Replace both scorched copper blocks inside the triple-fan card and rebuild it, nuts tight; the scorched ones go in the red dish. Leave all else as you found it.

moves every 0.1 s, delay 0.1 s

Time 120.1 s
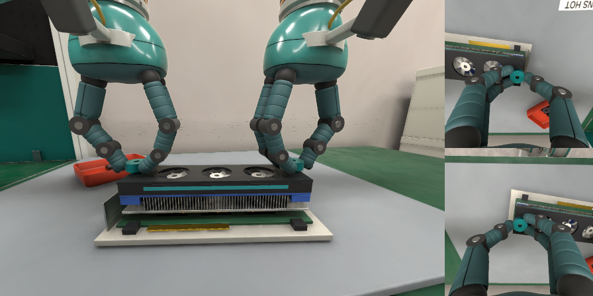C512 R522513296500600500403500476015t500484645i512515647m488515646e596446294 L474513296500600500400500491015t500516645i512483646m488485646e400468295

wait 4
R500498500t500506498i500496499m500496499 Lt500495498i500503499m500504499
R500497500500499500500t500499500i500499500m500499500 L500498500t500501500i500501500m500501500
R500497500500498500500t500498500i500501500m500501500 L500498500500499500500t500502500i500499500m500499500
R500498500500497500500t500497500i500502500m500503500 L500499500500496500500t500503500i500498500m500497500
R500499500500489500500t500497499i500504499m500504499 L500499500500489500500t500504500i500496500m500496500e499495499
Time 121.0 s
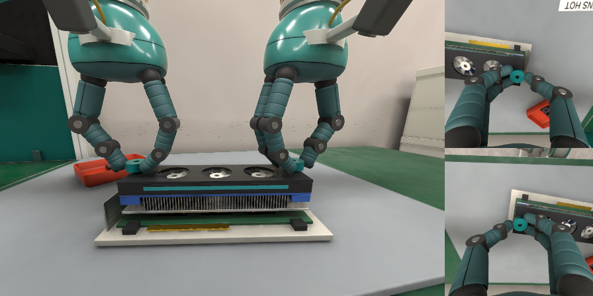C512 R522512296500600500403500474018t500482646i512517647m488516647e596446294 L474512296500600500401500490017t500517645i512482647m488484647e400468295

R500500500500479500500t500495499i500506499m500506499 L500500500500479500500m500496500
R499501501500465499500t500496500m500504500 L500500499500465500500i500497500
R499501501500452499500i500503500 L501501499500452500500t500502500i500499500m500498500
R499500501500447500500e500505501 L501500499501447499500t500502500m500498500
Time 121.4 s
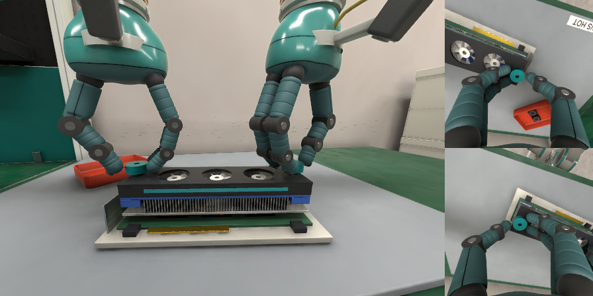C512 R521513297500600500417500445027t500478645i512521646m488521646e596448295 L474513296499600500409499458025t500521645i512478647m488480647e400467294

R500500500500446500500 L501500499501446499500e499493499
R499500500500445499500 L501500499500445500500
R499500500500445499500 L501500500500445499500
R499501500500446499500 L501500500500446499500
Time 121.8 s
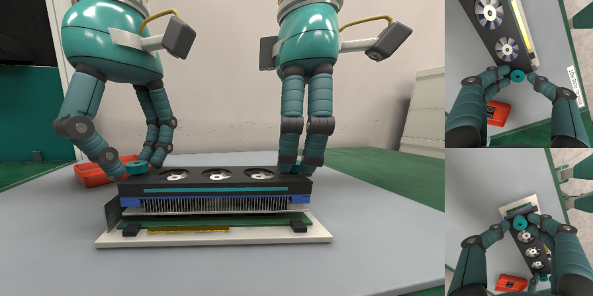C512 R521512297500600500484500401029t500477646i512523646m488522647e596450296 L474513296499600500468500405028t500523645i512478647m488478647e400465294

R499500499500445500500e499504501 L501500500500446499500e499492499
R499500499500445500500 L501500500500445500500
R499500499500446500500 L501499501500445500500
R499500499500446499500 L501500501500446499500
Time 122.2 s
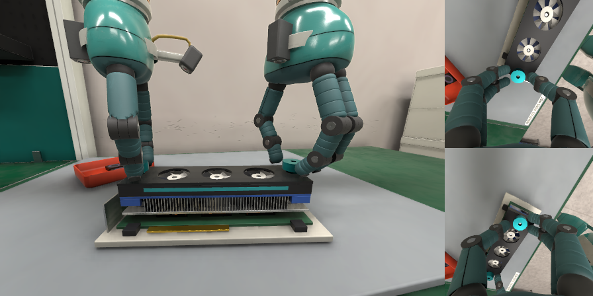C512 R521512297500600500561500421029t500477646i512523646m488522647e596452296 L474513296499600500548500412028t500523645i512478647m488478647e400462294

R500500500500445499500e500503501 L500500501500446499500
R500500499500445500500 L500500501500445500500
R500500499500446500500 L501500501500445500500e501492500
R500501499500446499500 L501500501500446499500
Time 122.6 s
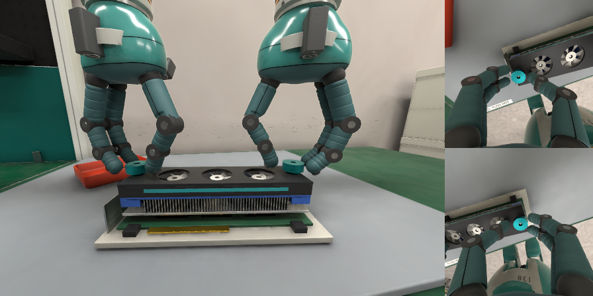C512 R520512296500600500600500492029t500477646i512523646m488522647e596455297 L475513296499600500597501476028t500523645i512478647m488478647e400461294

R500500499500445499500 L499499501500446499500
R500499499499445500500e500503500 L499500501500445500500
R501500499499445500500 L500501501500445500500
R502500499500446500500 L500500501500446500500
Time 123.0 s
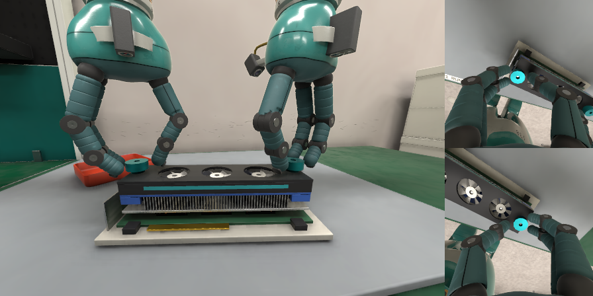C512 R520512296500600500574500568029t500476646i512523646m488522647e595458298 L475512296500600500583500555028t500523645i512478647m488478647e400457294

R501501499500446500500 L499500500500446500500e498492498
R501500500500445499500 L498500500500445500500
R501500500500445499500e499504501 L499500500500445499500
R501500501500446500500 L499500500500446499500
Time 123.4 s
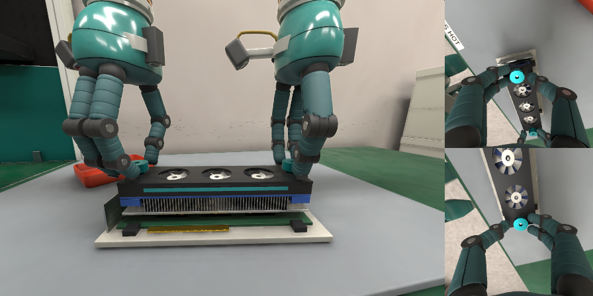C512 R521512296500600500500500600029t500477646i512523646m488522647e595461298 L474513297499600500516500599028t500523645i512478647m488478647e400455293

R501500501500446500500 L499500499500446500500
R501500501500445500500e500504500 L499500499500445500500
R500500501499445500500 L499500499500445500500e500491498
R500500501499446499500 L499500499500446500500
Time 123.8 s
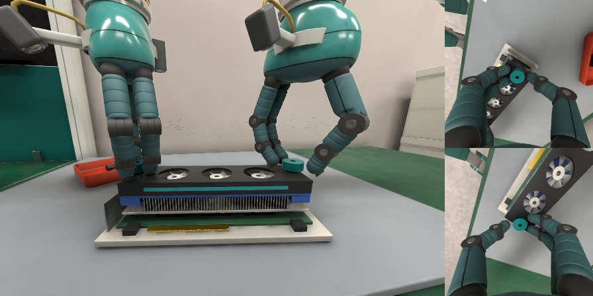C512 R521512296500600500426500568029t500476646i512523646m488522647e596463298 L474513296500600500438500578028t500523645i512478647m488478647e399453292

R501500500500450499500 L500499500500450499500
R500500500500468500500 L500500500500468499500
hold
R500501500500498500500 L500500500
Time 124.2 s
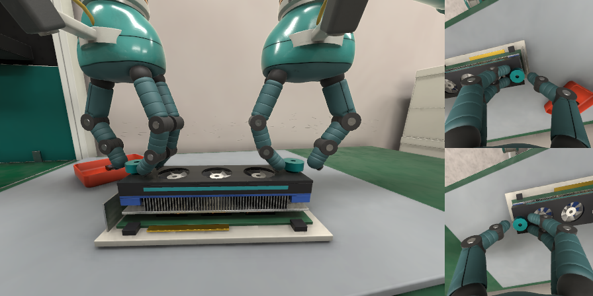C512 R522512296500600500400500507029t500477646i512523646m488522647e595465298 L474512296500600500402500522028t500523645i512478647m488478647e399450291

hold
hold
hold
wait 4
R500501500500501500500t500505500i500495500m500495500 Lt500496501i500505500m500505500
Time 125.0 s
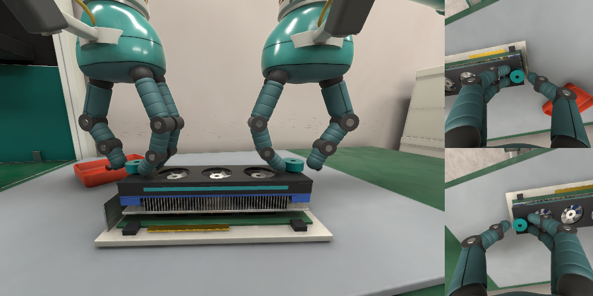C512 R522512296500600500400500505029t500477646i512523646m488522647e595465298 L474512296500600500402500521028t500523645i512478647m488478647e399450291

L500501500
Rt500505500m500495500 L500501500500501500500t500496500i500505500m500505500
R500500501500501500500t500505500i500495500m500495500 Lt500494500i500505500m500506500
R500500501500502500500t500505500i500495500m500495500 L500500500500502500500t500494500i500506500m500506500
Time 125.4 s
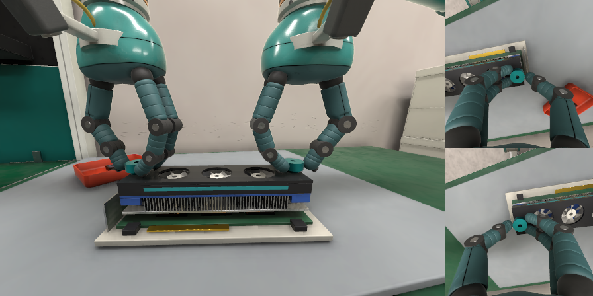C512 R522513296500600500400500506020t500481646i512518646m488518647e595465298 L474513296500600500402500522020t500519646i512482647m488482647e399451291

R500500500500504500500t500500499i500495500m500499500 L500500500500504500500i500501500m500501500
R500501500500511500500t500505498i500497499m500496498 L500500500500511501500t500495498i500504498m500504498
R500501500500521500500t500513495i500492497m500490496 L500500501500520501500t500488494i500510496m500510496
R501500499501535500500t500520492i500488495m500485494e501494499 L500500501500535500500t500481490i500517493m500517493
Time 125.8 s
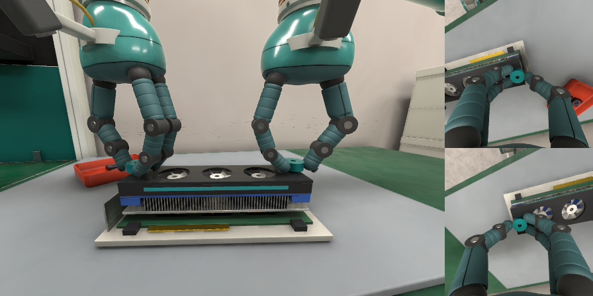C512 R521513296500600500402500519017t500482645i512515647m488517647e596465298 L474513296499600500406499534016t500516646i512483647m488483647e399451292

R500500499501547500500t500516494i500490496m500488496 L501500501500548500500t500480490i500517493m500518493
R499500499500553500500m500487496 L501500501500553500500t500480490i500518493e500503501
R499500500500555501500t500515493i500489495m500486495 L501499501500554500500
R499500500500555501500t500517492i500487495m500485494e500494499 L501499500501555501500
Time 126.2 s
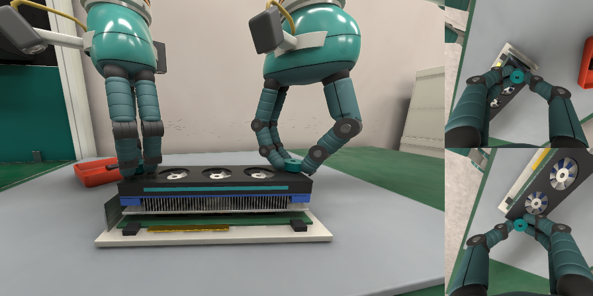C512 R521513296500600500438500578015t500484645i512515646m488516647e596463298 L474513297500600500451500587013t500515645i512485646m488485646e399453292

R499500500500555500500t500519491i500486494m500484493 L501500500501555501500
R499500500500554500500t500520490i500485494m500483493 L501500500500555500500
R499499500501554500500e501491499 L501499500500554500500
R499499500501555501500 L501499500500554501500
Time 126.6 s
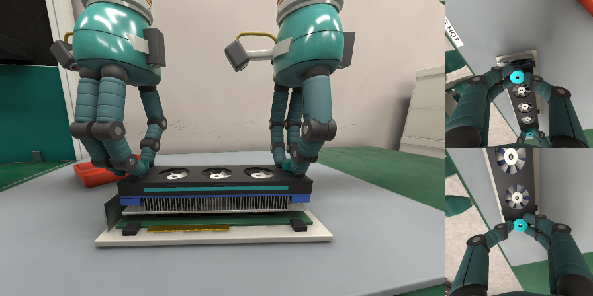C512 R521513296500600500515500599014t500485645i512515646m488516646e595461298 L475513297500600500531500595013t500515645i512485646m488485646e400456293

R499500501500555501500 L500500500500555501500
R499499501500554500500 L500500500500555500500e499503500
R500499501500554500500 L500499500500554500500
R500500501500555501500e501492498 L500499499501554500500
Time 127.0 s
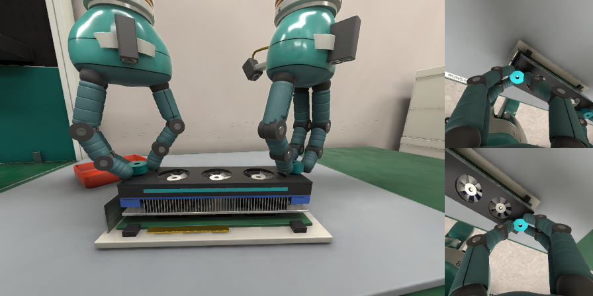C512 R521513296500600500583500556014t500485645i512515646m488516646e595459298 L475513296500600500591500542013t500515645i512485646m488485646e400458294

R500499501500555501500 L500500499501555500500
R500499501500554500500 L499499500500555501500
R500499501500554500500 L499499500500554501500e500502500
R501499501500555500500 L499500500500554500500
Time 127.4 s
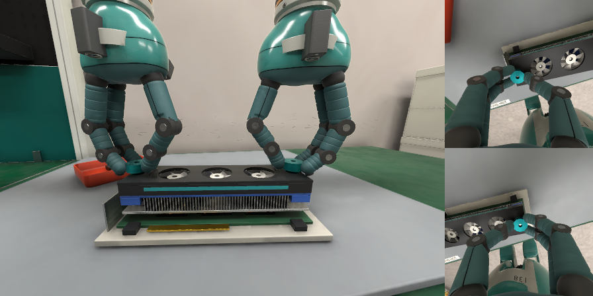C512 R521513297500600500597500477014t500485645i512515646m488516646e596456297 L475513296499600500592501461013t500516645i512485646m488485646e400461294

R501500501500555500500 L499500500500554500500
R501499500500554500500 L499499500500555501500
R501499500501554501500e502491497 L499499500500555501500
R501499500501555501500 L499500500500554500500
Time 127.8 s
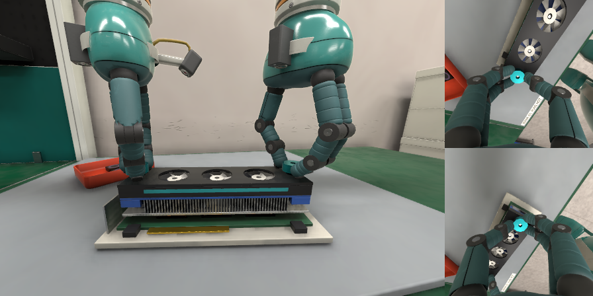C512 R521514297500600500549500413014t500485645i512515646m488516646e596454297 L474513295499600500534500406013t500516645i512485646m488486646e400463294

R501499500500555500500 L499500500500554500500
R501499500500554500500 L499499501500555500500e499502500
R501499500500554500500e501492498 L499499501500555501500
R501499499500555501500 L499499501500554501500
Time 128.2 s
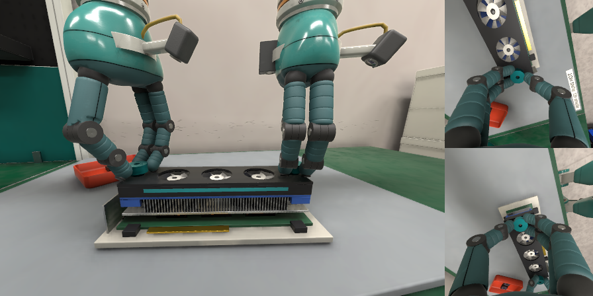C512 R521513297500600500469500405014t500485645i512515646m488516646e596451296 L474513296500600500454500411013t500516645i512485646m488486646e400465294

R501499499500555501500 L499500501500554500500
R500499499500554500500e500491498 L499500501500555500500
R500499499500551500500 L500499501500551501500
R500499499500532500500 L500499501500531501500
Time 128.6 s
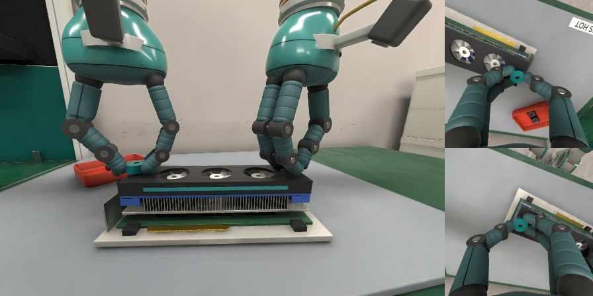C512 R522513296500600500410500457014t500485645i512515646m488516646e596448295 L474513296500600500404500473013t500515645i512485647m488486646e400467294

R500499500500511500500 L500500501500511500500
hold
hold
hold
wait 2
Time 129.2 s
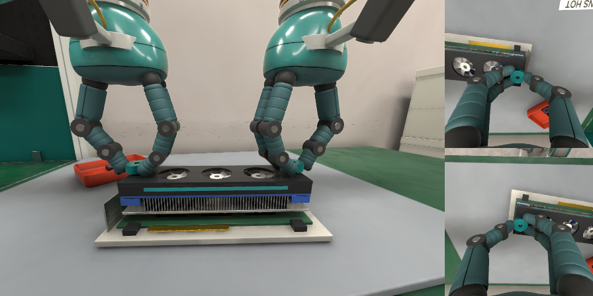C512 R522513296500600500403500475014t500485645i512515646m488516646e596447295 L474513296500600500400500491013t500516645i512485646m488486646e400468295

R500498500
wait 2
R500497500t500515494i500488495m500487495 L500498500t500484493i500512495m500512495
R500496500500499500500t500505499i500496499m500495499 L500498500500499500500t500495498i500504499m500504499
Rt500499500i500501500m500501500 L500498500500498500500t500501500i500499500m500499500
R500497500500497500500t500498500i500502500m500502500 L500498500500496500500t500502500i500498500m500498500
R500498500500489500500t500497499i500503499m500503499 L500498500500489500500t500503500i500497500m500497500
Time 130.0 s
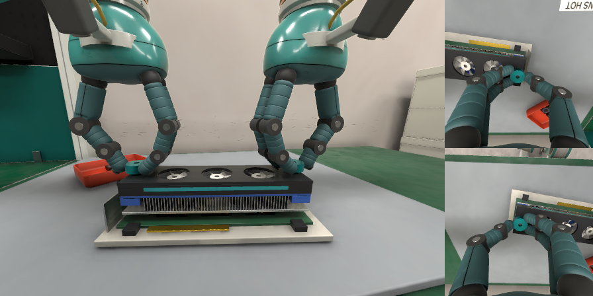C512 R522513296500600500404500474017t500483646i512516647m488518647e596447295 L474513296500600500401500489016t500517646i512484647m488484647e400468295

R500499501500479500500t500497499i500504499m500504499 L500499500500479500500t500504500i500496500m500496500
R500500501500464500500t500495500i500505500m500505500 L500500499500464500500t500506500i500494500m500495500e498493499
R499501500500452500500m500503500 L500501499500452500500t500504500
R499501500500447499500 L501500499500447499500
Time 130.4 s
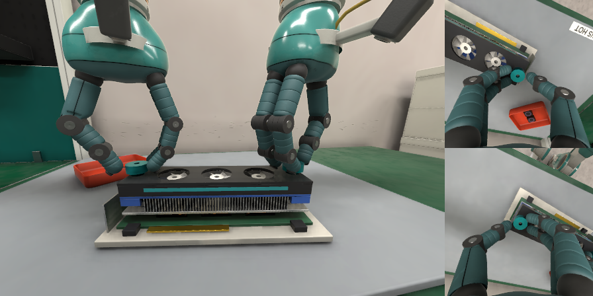C512 R522512297500600500423500436026t500479645i512521646m488522646e597448295 L474512296500600500414500449026t500522646i512479647m488480647e400467294

R499501500500446499500e498506503 L501500499500446499500i500499500
R499500501500445500500 L501500499500446500500
R499500500500445500500 L501500500500445500500
R499500500500446499500e499504502 L501500500500445499500e499493499
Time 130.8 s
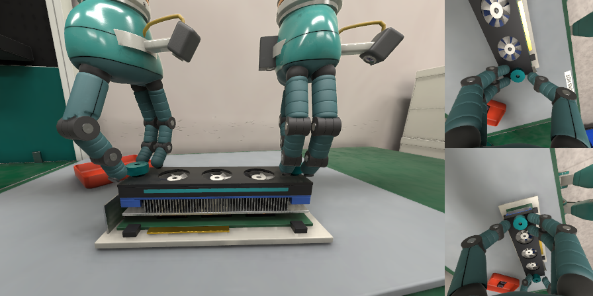C512 R521513297500600500494500400029t500477645i512522646m488522646e596451296 L474513295499600500478500402029t500523646i512477647m488478647e400465294

R499500500500445499500 L501500500500445499500
R499500499500445500500 L501500500500446500500
R499500499500446500500 L501500501500446500500
R500500499500446500500e499504501 L501500501500445499500e501493499
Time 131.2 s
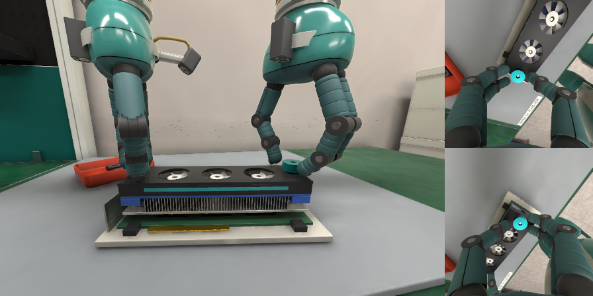C512 R521512297500600500569500428029t500477646i512522646m488522646e596454297 L475513296499600500557500418029t500523646i512477647m488478647e400462294

R500500499500445499500 L500500501500445499500
R500500499500445499500 L500500500500446500500
R499500499500446500500 L500500501500446500500
R500500499500446500500e500504500 L500500501500445500500e500492499
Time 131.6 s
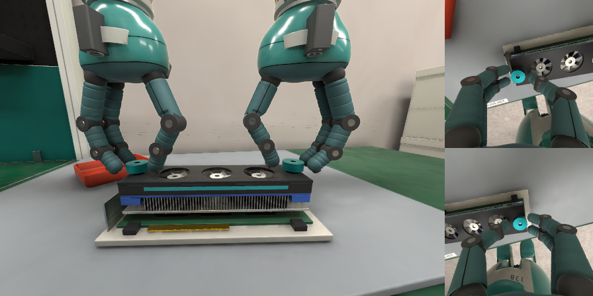C512 R521512296500600500600500502029t500477646i512522646m488522646e595456297 L475512296500600500599500486029t500523646i512477647m488478647e400460294

R500500499500445500500 L500500501500445500500
R500500499500445499500 L500500501501446499500
R501501499500446499500 L499500501500446499500
R501500500499446500500e501504500 L499499501500445500500e499494499
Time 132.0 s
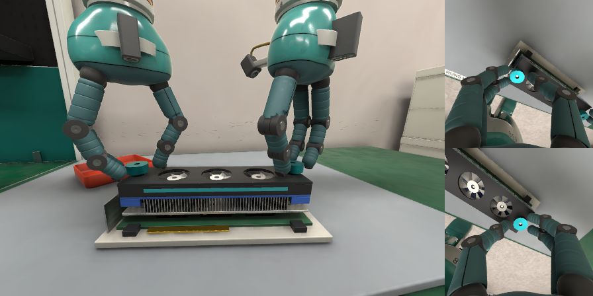C512 R521512296500600500566500575029t500477646i512522646m488522646e595459298 L475513296500600500577500563029t500523646i512477647m488478647e400458294

R501500500499445500500 L499500501500445500500
R501500500500445500500 L499500500500446499500
R501500500500446500500 L499500500500446499500e498492497
R501500500500446499500 L499500500500445500500
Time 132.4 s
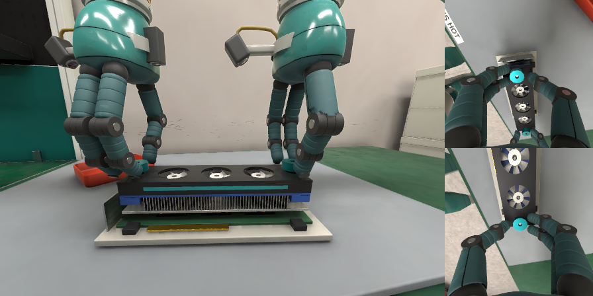C512 R521512296500600500490500599029t500477646i512522646m488522646e596461298 L474512297500600500506500600029t500523646i512477647m488478647e399455293

R501500501500445499500 L499500500500445500500
R501501500500445500500 L499501499500446499500
R501500501500446500500e501503500 L499500499500446499500e499492498
R501500501500446500500 L500499499500446500500
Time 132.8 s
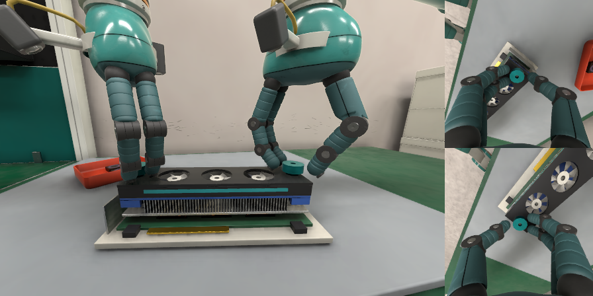C512 R521513296500600500420500560029t500477646i512522646m488522646e596465298 L474513296500600500431500572029t500523646i512477647m488478647e399453292

R500500501500449499500 L500499499500449500500
R500500501500468499500 L500500500500468499500
R500500500500489500500
R500500500500498500500 L499500500500498500500
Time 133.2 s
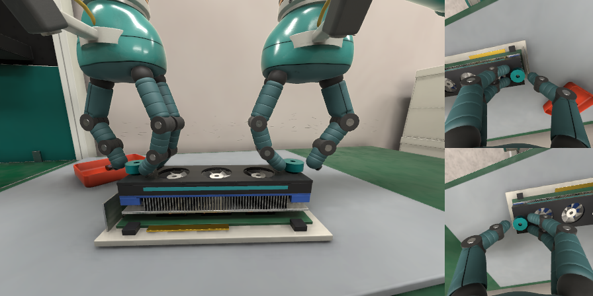C512 R522512297500600500400500505029t500477646i512522646m488522646e595466298 L474512296500600500402500521029t500523646i512477647m488478647e399450291

hold
R500500500
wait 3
R500501500
hold
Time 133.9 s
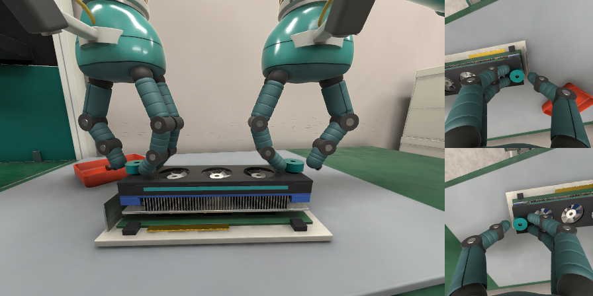C512 R522512296500600500400500505029t500477646i512522646m488522646e595466298 L474512296500600500402500520029t500523646i512477647m488478647e399450291

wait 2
Rt500505500i500496500m500495500 Lt500495500i500506500m500506500
R500500499500501500500 L501501500500501500500
Rt500505500i500495500 Lt500495500i500506500
R500500500500501500500t500505500i500495500m500495500 L500500500500501500500t500495500i500506500m500506500
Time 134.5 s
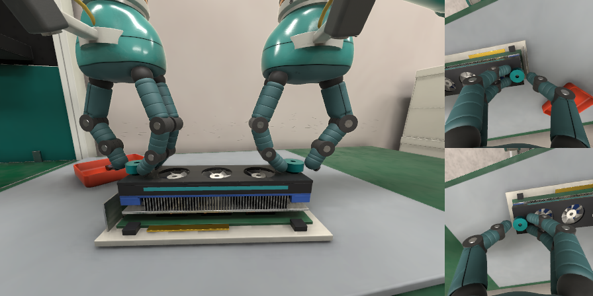C512 R522512296500600500400500505023t500480646i512520646m488519647e595466298 L474512296500600500402500521022t500520646i512480647m488481647e399450292

R500500500500502500500t500505500i500496500m500495500 L500500500500502500500t500497500i500506500m500506500
R500500500500504500500t500501500i500495500m500499500 L500500500500504500500t500499499i500502499m500502499
R500501500500511500500t500507497i500495498m500495498 L500500500500511500500t500491497i500508497m500507497
R500501500500521500500t500515493i500489496m500488495 L499501501500521500500t500483492i500513494m500512494
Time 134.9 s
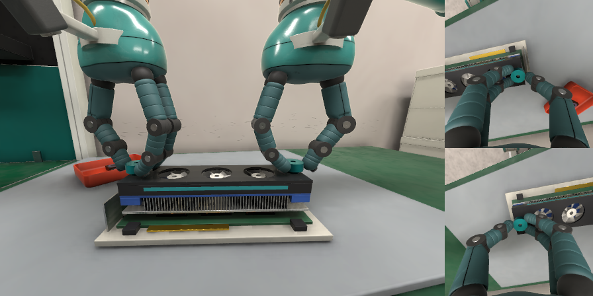C512 R522512296500600500400500509017t500483646i512517647m488517647e595466298 L474512296500600500403500525017t500519646i512483648m488485648e399450292

R500500500500535500500t500519491i500487494m500486494e502493499 L500500501500535501500t500478490i500518493m500516493
R500500499500548501500t500514494i500490496m500489496 L500500501500547501500i500518492
R499500499500553501500t500515494i500489496m500488496 L500500501500553500500m500516494e501504501
R499500499500554500500t500516494m500487496 L500499501500555500500i500519492
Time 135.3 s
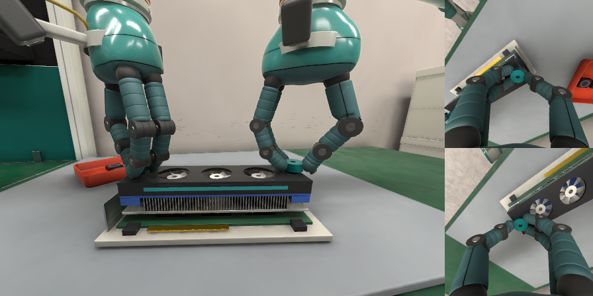C512 R522513296500600500417500556014t500485645i512515646m488516646e596464298 L474513296500600500427500568014t500516645i512483647m488486646e399452292

R499499500500555500500t500516493i500488495m500487495e498494500 L501499501500555501500
R499500500500555500500t500516493m500486495 L501500501500554501500
R499500500500555500500t500517492i500487495 L501500500501554500500
R499500500500555500500e500492499 L500499500501555500500e500504501
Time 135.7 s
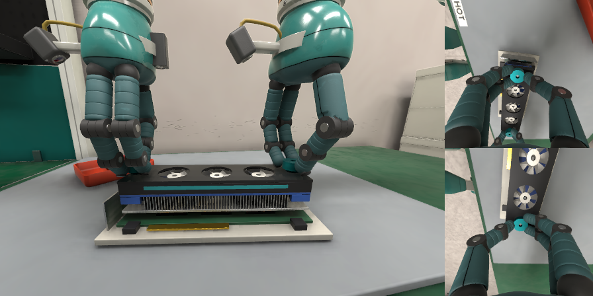C512 R521513296500600500485500599014t500485645i512515646m488516646e595462298 L474513297500600499500501600014t500516645i512484647m488486646e400454293

R499500500500554500500m500485494 L500499500500555501500
R500499500501554501500t500518492i500486495 L501500500500554501500
R500500500501555501500t500520491i500485494m500483494 L501500500500554500500e500504501
R500500500500555500500 L500499500500555500500
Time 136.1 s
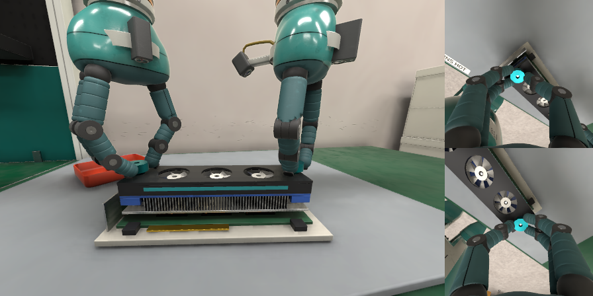C512 R521513296500600500562500579014t500485645i512515646m488516646e595459298 L475513296499600499574501568014t500516645i512484647m488486646e400457294

R500499501499555500500e500492499 L500499500501555500500
R500500500500555500500 L500500500501555500500
R500500500500555500500 L500500500500555500500
R501500500500552501500 L500499500500552500500
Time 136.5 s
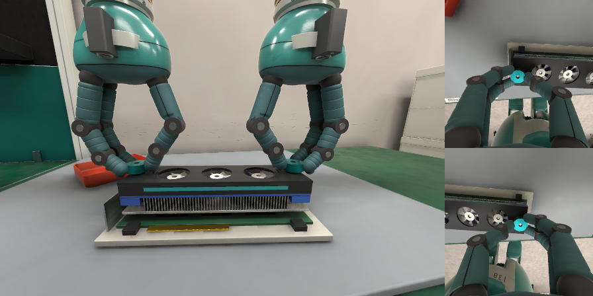C512 R520513296500600500600500507014t500485645i512515646m488516647e595457298 L475513296500600500600500492013t500516645i512485647m488486646e400459294

R501500500500539501500 L500499500500539500500e500501500
R500500500500483499500 L500500500500483500500
hold
R500500500500489500500
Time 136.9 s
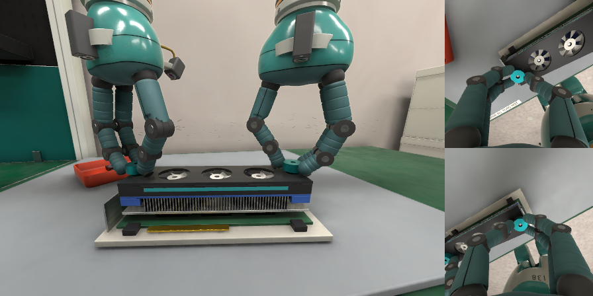C512 R521513297500600500596500473013t500485645i512515646m488515647e595457297 L475513296499600500591500459013t500516645i512485646m488486646e400460294

R500500500
hold
Rt500527485i500480491m500479490 Lt500473486i500523490m500521490
R500500500500501500500t500528484i500478490m500477489 L500499500500501500500t500472484i500524489m500522489
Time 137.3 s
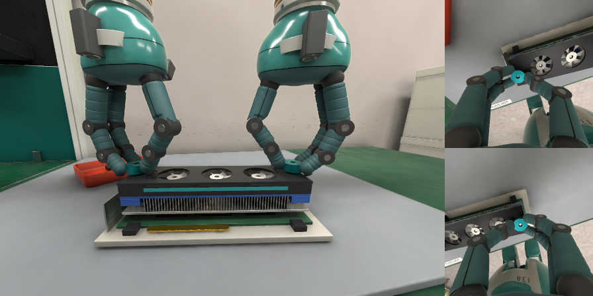C512 R520513297500600500598500483013t500485645i512515646m488515647e595457298 L475513296499600499595500467013t500516645i512485646m488486646e400460294

R500500500500504500500 L501499500500504500500t500471484
R500499500500506500500t500528484 L501499500501507499500m500522489
R500499500500510500500 L501499500501511499500
R500500500500517501500 L500499500500516500500
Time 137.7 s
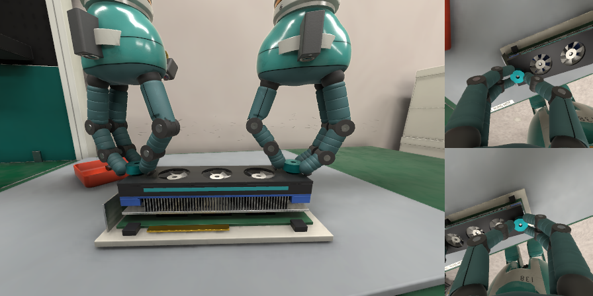C512 R521513297501600500597499476012t500486645i512514646m488515646e595457298 L475513296500600500592500460012t500515645i512485646m488487646e400460294

R500500500500521501500e502494498 L500499500500520500500
R500499499500522500500 L501499500500521500500
R500499499500519500500 L501499500500519500500
R500500499500513500500 L501499500500513500500
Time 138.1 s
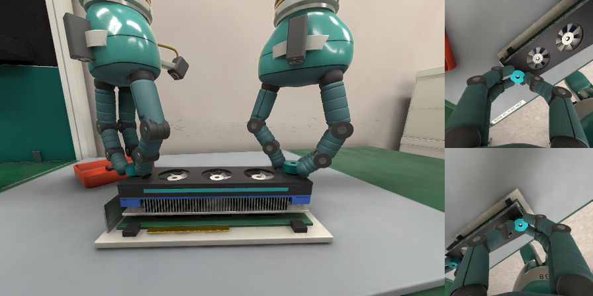C512 R521513297500600500585500448012t500486645i512514646m488515646e596455297 L475513295500600500576500435012t500515645i512485646m488487646e400461294

R500499499500509500500 L501499500500509500500
R500499499500508500500 L500499500500508500500
R500500499500508501500 L500499500500507500500
R500499499500507501500 L501499500500507500500
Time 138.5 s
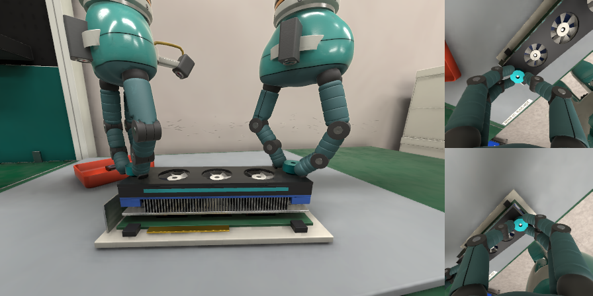C512 R521513297500600500577499437013t500485645i512514646m488515646e595455297 L475513295500600500566500425012t500515645i512485646m488487646e400462294

R500499499500507500500 L501499500500507500500
R500500499500508500500 L501499500500508499500
R500500499500508500500 L501499500500508499500
R500499499500508500500 L501499500500507500500
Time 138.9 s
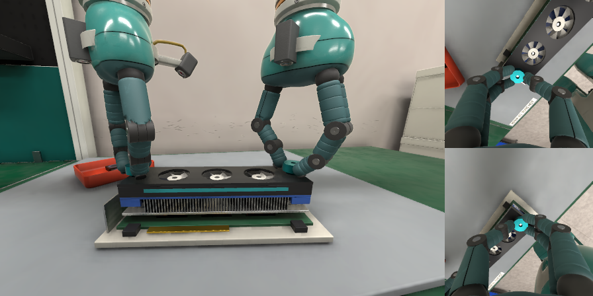C512 R521513297500600500570500429013t500485645i512514646m488515646e596455297 L475513295500600500558500418012t500515645i512485646m488487646e400463294

R500499499500508500500 L501499500500507500500
R500500499500508500500 L501499500500508500500
R500500499500507500500 L501499500500508500500
R500499499500507501500 L501499500500507500500
